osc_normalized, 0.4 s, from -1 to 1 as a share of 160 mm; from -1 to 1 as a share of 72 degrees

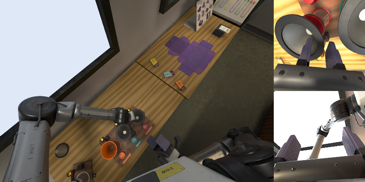R 154 -85 432, 90 40 18, 6 30 -95, 94. L 307 -10 222, -4 -25 -97, 6 97 -25, 32. Base. Head -20 69. Camera 213 -19 962, 34 -12 -93, -34 -94 0

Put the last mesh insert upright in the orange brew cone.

[0.000, 0.000, 0.000, 0.000, 0.000, 0.000, -0.99, 0.008, 0.053, 0.254, 0.000, 0.002, 0.050, 0.32, 0.000, 0.000, 0.000, 0.000, 0.000]
